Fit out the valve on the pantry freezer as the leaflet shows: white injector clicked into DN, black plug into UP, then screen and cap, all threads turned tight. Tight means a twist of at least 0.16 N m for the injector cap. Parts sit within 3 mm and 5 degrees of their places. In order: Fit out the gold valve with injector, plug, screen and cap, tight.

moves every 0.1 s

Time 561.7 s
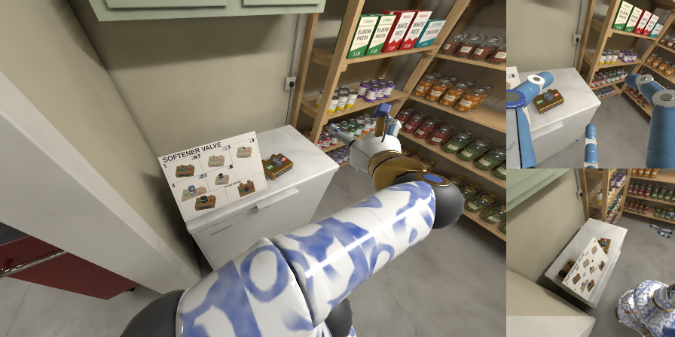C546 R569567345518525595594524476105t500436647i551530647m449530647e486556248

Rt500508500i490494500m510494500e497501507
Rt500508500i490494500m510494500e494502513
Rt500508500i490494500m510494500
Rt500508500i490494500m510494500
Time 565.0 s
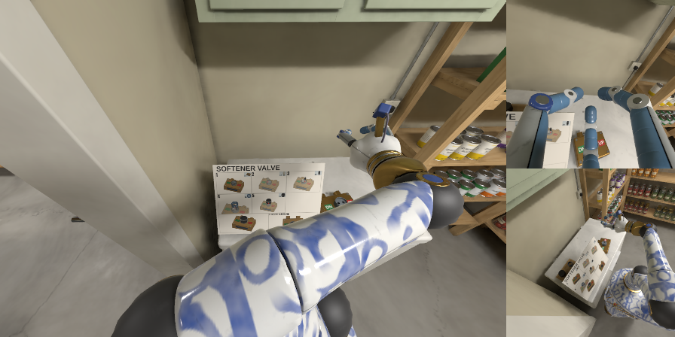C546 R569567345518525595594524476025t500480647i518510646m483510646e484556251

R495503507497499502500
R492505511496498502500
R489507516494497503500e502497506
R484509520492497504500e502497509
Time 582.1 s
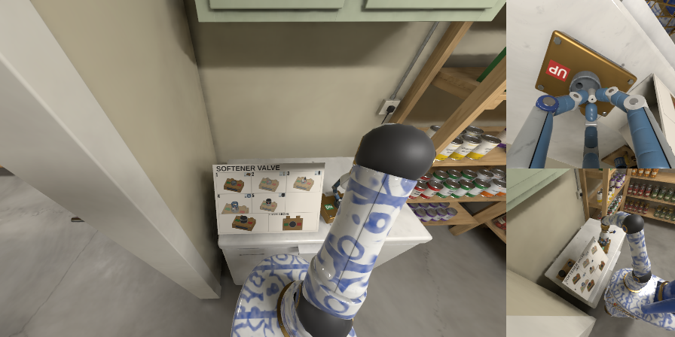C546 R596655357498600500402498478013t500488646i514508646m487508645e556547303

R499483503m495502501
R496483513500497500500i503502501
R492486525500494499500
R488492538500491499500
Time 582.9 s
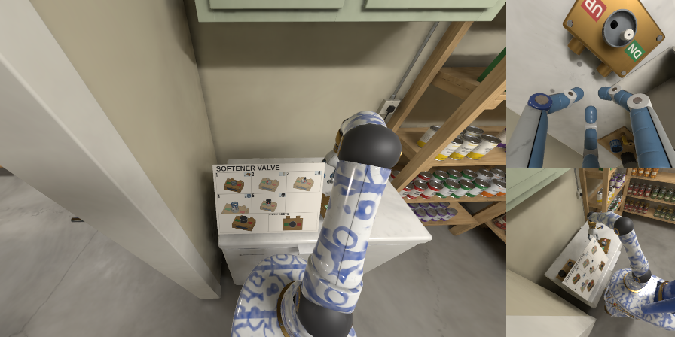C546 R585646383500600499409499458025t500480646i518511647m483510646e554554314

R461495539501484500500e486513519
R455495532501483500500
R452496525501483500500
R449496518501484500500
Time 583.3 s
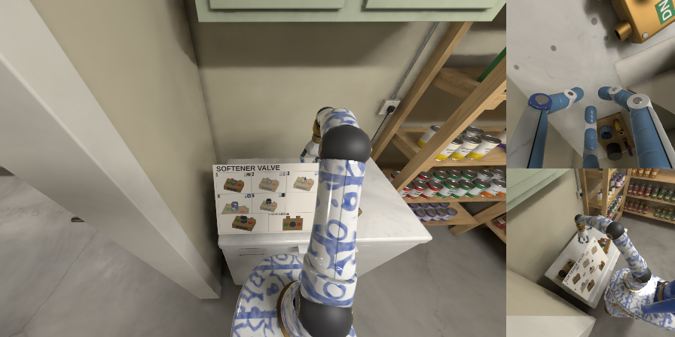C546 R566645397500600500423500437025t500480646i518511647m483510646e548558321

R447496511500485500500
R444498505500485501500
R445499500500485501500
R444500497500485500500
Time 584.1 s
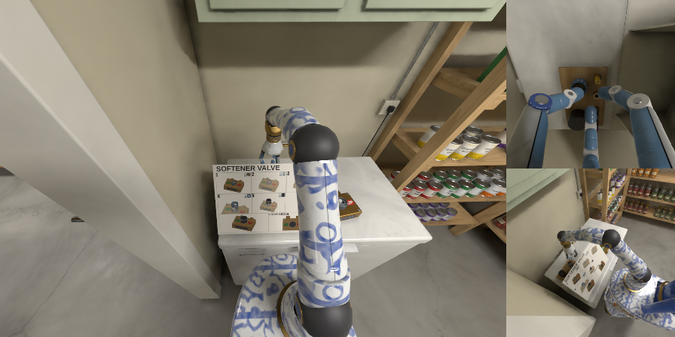C546 R518645396500600500456500410025t500480646i518511647m483510646e531557320

R446507490500488500500
R447511490500487501500
R450515490500487501500
R464522493500491500500
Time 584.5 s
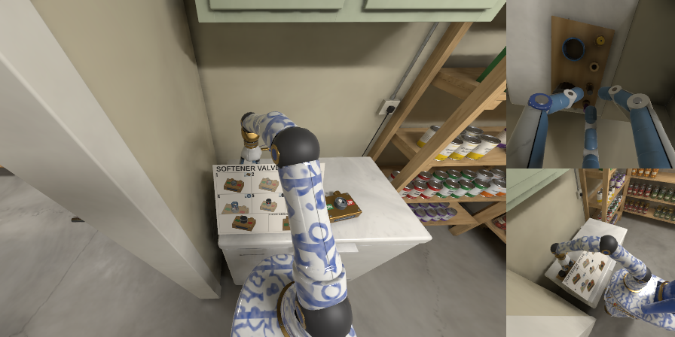C546 R496650392500600499474500404025t500480646i518511647m483510646e522559320

R480526496
R492523498
R497516499
R500508500
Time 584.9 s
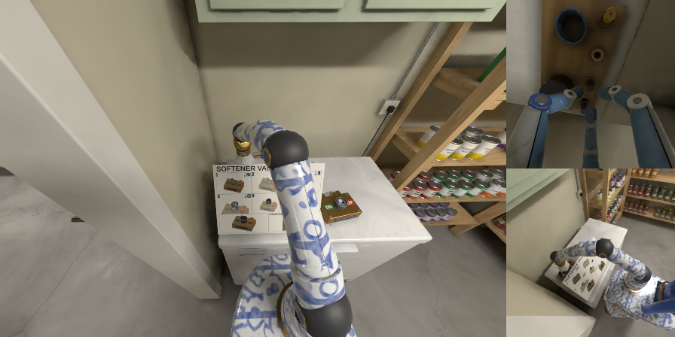C546 R490659390501600499477500403025t500480646i518511647m483510646e519563322

hold
hold
hold
R500505500
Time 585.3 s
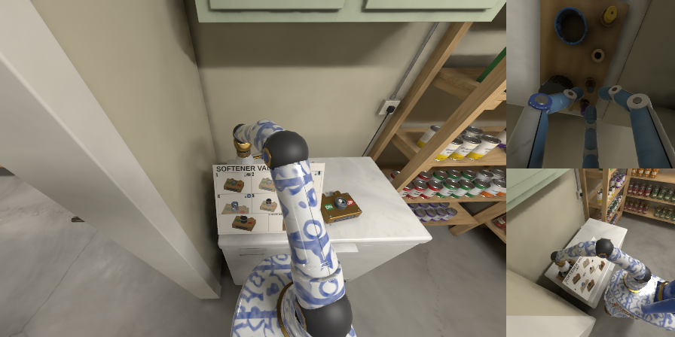C546 R490660390500600500477500403025t500480646i518511647m483510646e519563322

R501511500
R501515501
R501515500
R500512500
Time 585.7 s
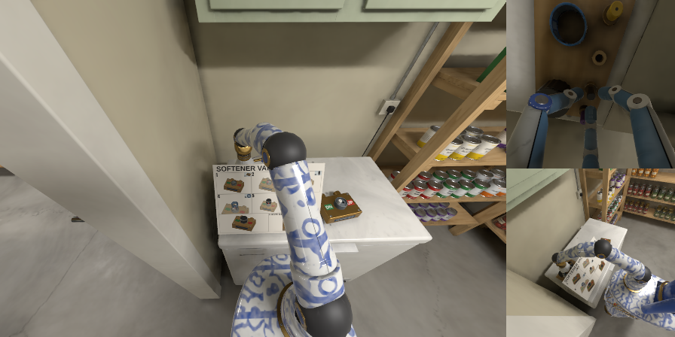C546 R491664391500600499477499403025t500480646i518511647m483510646e519565324

R500509500
hold
hold
hold
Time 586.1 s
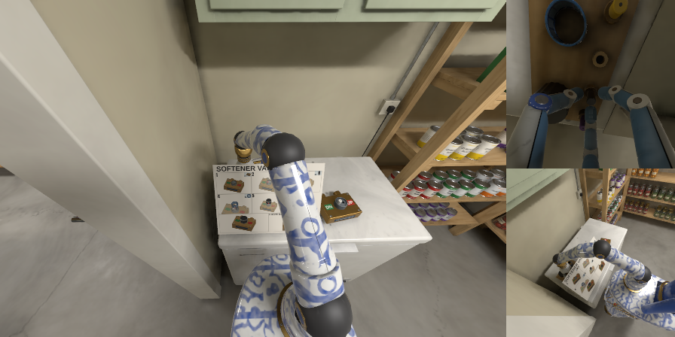C546 R491668391500600500476500403025t500480646i518511647m483510646e519566325

hold
Rt500502500i497498499m502499500
Rt500504500i495497499m503498500
Ri495497500m504498500
Rt500504500i496498500m504498500
Rt500504500i496498500m504498500
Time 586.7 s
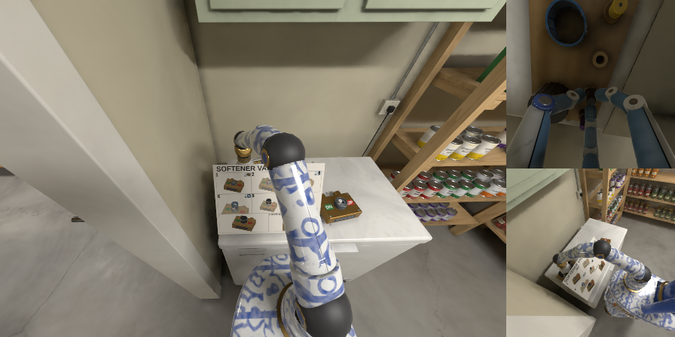C546 R491668391500600500476500403016t500484646i513508647m486509646e519566325

Rt500504500i496497500m504497500
Rt500504500i496498500m504497500
Rt500502500i500500499m499500500
Rt500503498i496498497m504498497
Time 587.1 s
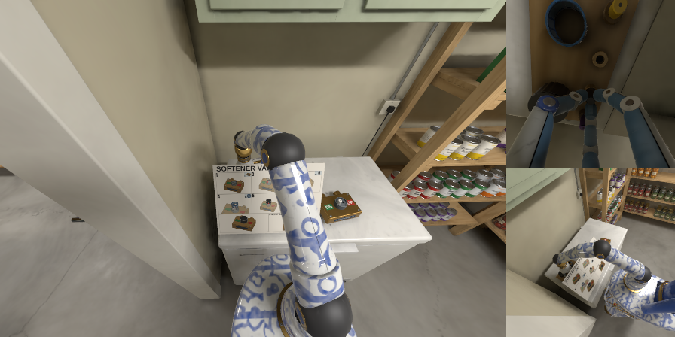C546 R491667391500600500476500403011t500487647i512507647m488507647e519566325

Rt500506497i491495495m509495495
R500499500t500508496i488493494m512493493
R500493500
R500486500i490494494m511494494
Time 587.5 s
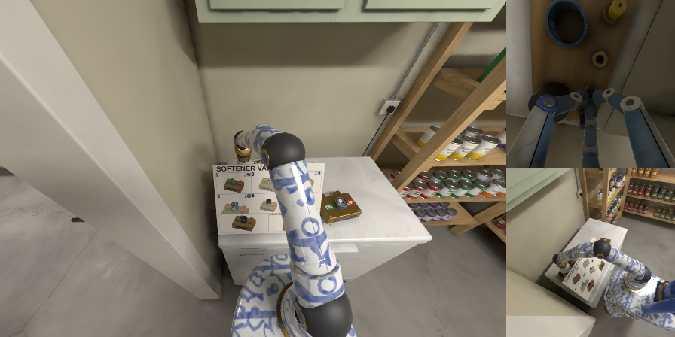C546 R491666391500600500476500403009t500488646i510506646m489506646e519565324

R501479500
R504474500
R518478503500503500500e507491493
R533485506500506500500e512492496
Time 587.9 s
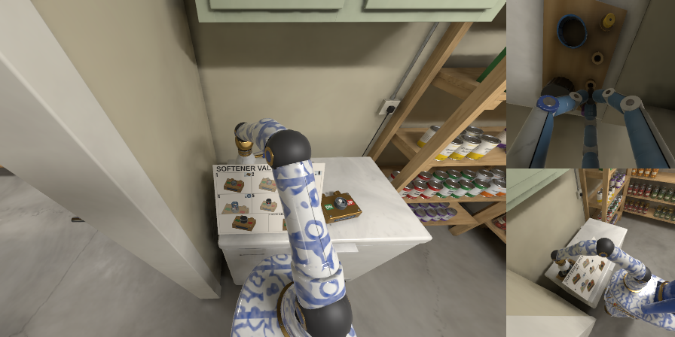C546 R494657391500600500475500403009t500488646i510506646m489506646e521561322

R541493508500508501500e516495499
R544497509500509500500
R545499509499509500500
R545500508499509500500
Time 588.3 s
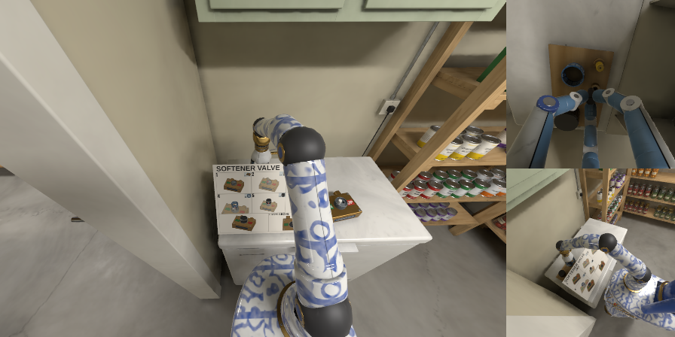C546 R512655395500600500463500407009t500488646i510506646m489506646e528560322

R546500508500509500500
R545500507501509499500
R545500506500510499500
R545500505500510500500
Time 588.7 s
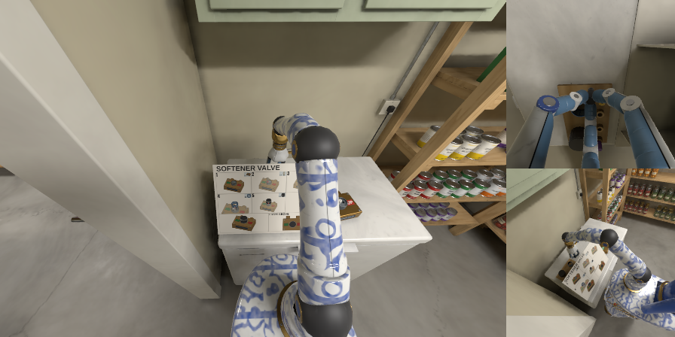C546 R531655398500600500450500413009t500488646i510506646m489506646e536561324

R546499504500511500500
R545499502500511500500
R545500500500512499500
R546500498500512499500
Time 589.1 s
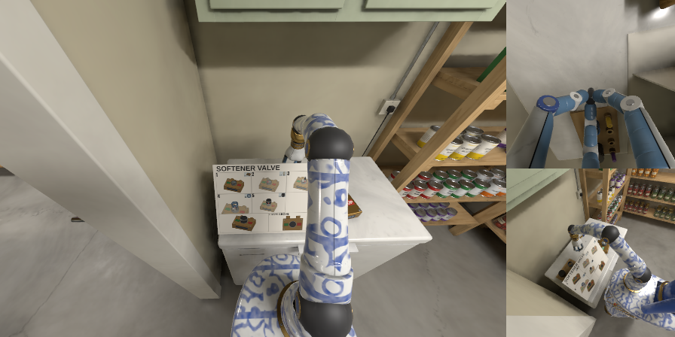C546 R551655400500600500437500423009t500488646i510506646m489506646e544562325

R545500494500513500500e514500499
R544499491501513500500e513498497
R543496486501514499500
R541493481500514499500t500508496i490495495m511495495
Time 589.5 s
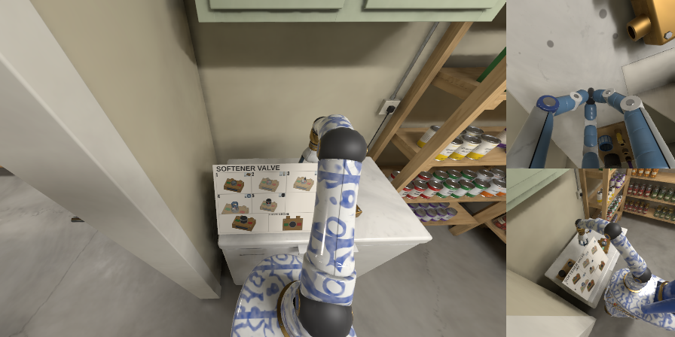C546 R570655396500600500423500436009t500488646i510506646m489506646e550561323

R537489477500513500500
R534485474500513500500
R530484470499513500500
R528484467499512500500
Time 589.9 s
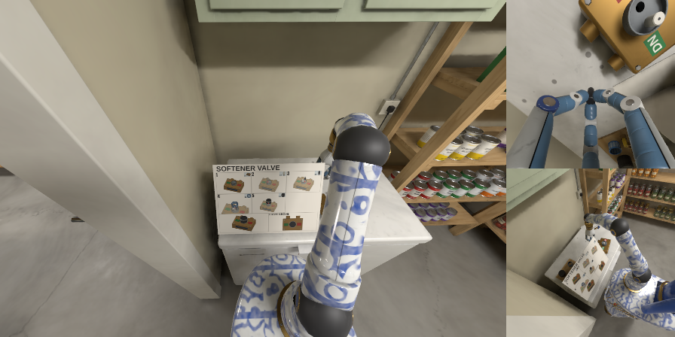C546 R585649385500600500412500453009t500488646i511506646m489507646e555555316

R525486465500511500500
R523488463500510500500
R521493460499510500500
R518497460499510500500
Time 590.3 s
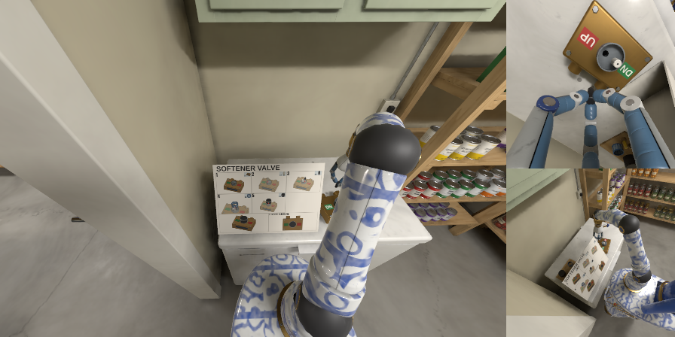C546 R594645372500600501406500465009t500488646i511506646m489507646e556549306

R515500466499509500500
R511503474499506500500
R506507486499503500500
R503509494
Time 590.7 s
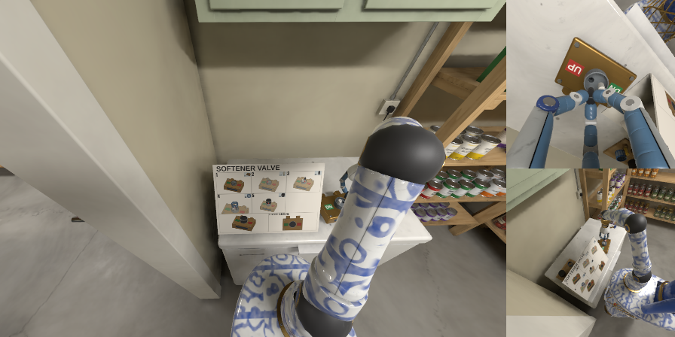C546 R601646359500600500403500477009t500488646i511506646m489507646e557546300

R501506498
hold
hold
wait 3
R500500501
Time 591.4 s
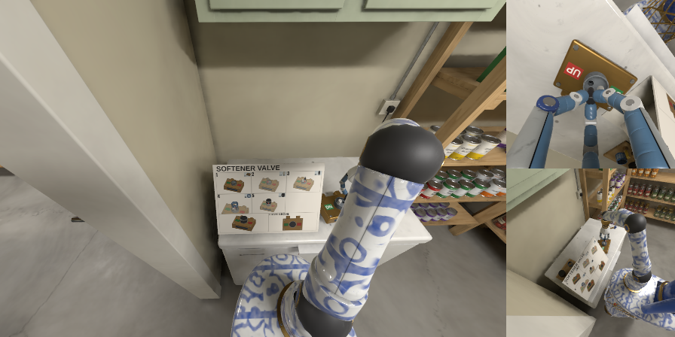C546 R601647358500600500403500477009t500488646i511506646m489507646e557546301

hold
hold
hold
R500501500
R500503500
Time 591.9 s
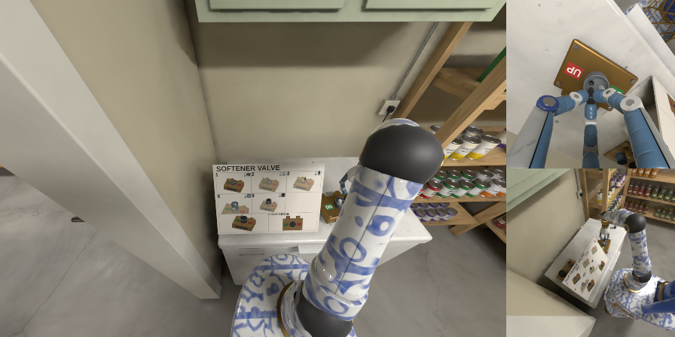C546 R601648358500600500403500477009t500488646i511506646m489507646e557546301

R500505500
R500505500
R500505500
R500505500499500500500
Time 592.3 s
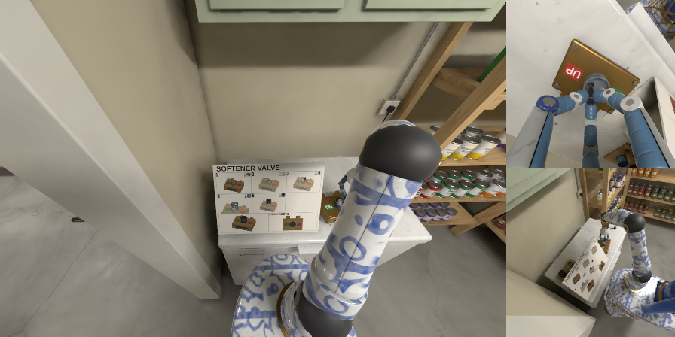C546 R601650358500600500403500477009t500488646i511506646m489507646e558547302

R500505500
R500505500
R500505500
R500505500
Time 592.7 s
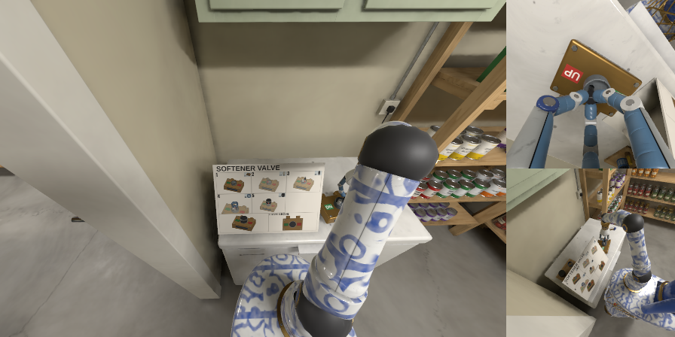C546 R601652358500600499403500477009t500488646i511506646m489507646e558548303

R500505500e497502504
R500505500e497502504
R500503500
hold
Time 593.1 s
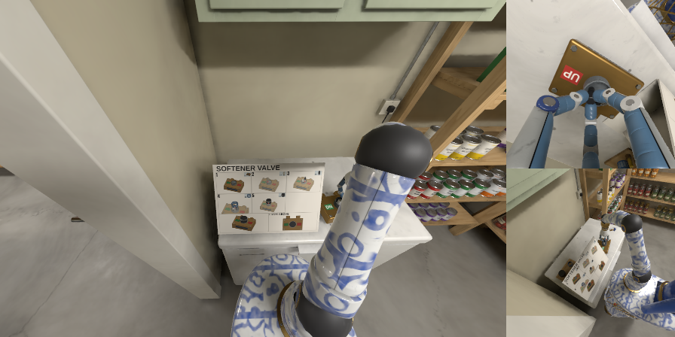C546 R601654358500600499403500477009t500488646i511506646m489507646e558548305

hold
R500500500
hold
R500502500t500513493i483491490m518491489
R500506500t500519489i476487483m525487482
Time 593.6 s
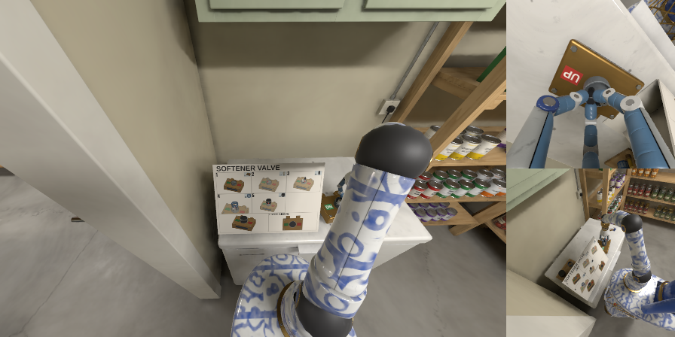C546 R601654358500600499403500477009t500488646i511506646m489507646e558548305

R500509500t500519488i475487482m525486481
R500508500m525486481
R500506500
R500507500
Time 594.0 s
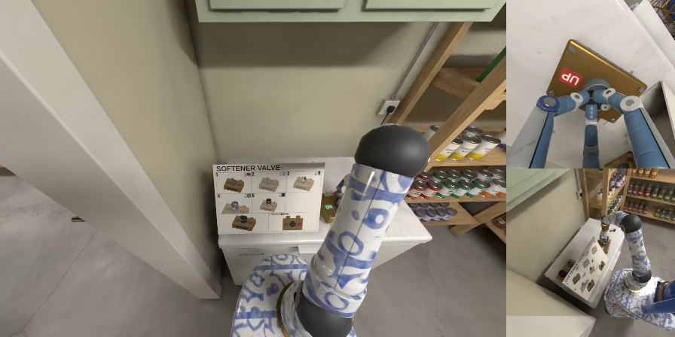C545 R601656358500600499403500477007t500490645i510506646m490507646e558549306

R500507501
hold
R500503501
R500498500
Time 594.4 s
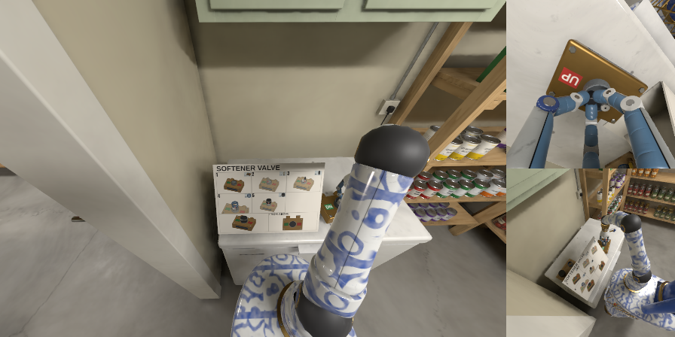C545 R601657358500600499403500477007t500490645i510506646m490507646e558549306

R500496500
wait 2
Rt500513492i481489487m519489487
R500498501t500505498i493496497m507496497
Rt500499500i501500500m499500500
